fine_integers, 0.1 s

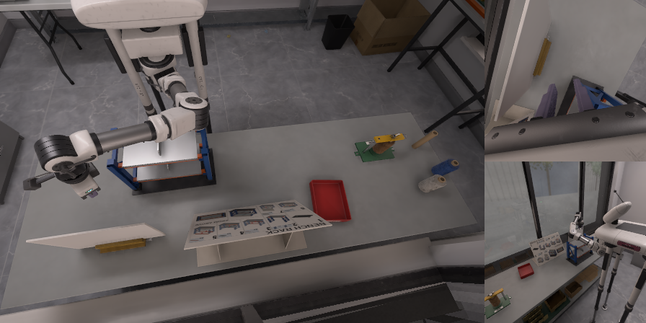R 722 -234 321, -1 -23 -97, -84 -53 14, 31. Base. Camera 1021 140 981, -42 14 -90, 20 98 5
72232,-23426,32109,25680,-14001,1462,3097,0,0,0

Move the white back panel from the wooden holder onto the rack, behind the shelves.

75459,-27048,31633,24118,-15983,2153,3097,4,8,0
